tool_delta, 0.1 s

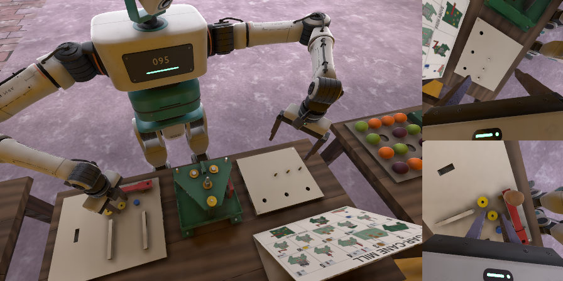R -339 743 225, 0 100 0, 27 0 96, 43. L 300 571 390, 0 100 0, -79 0 61, 128. Base. Camera 760, 1 81 59, 100 -2 0

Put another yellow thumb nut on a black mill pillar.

R501500510500500500500 L500500500 B500500500
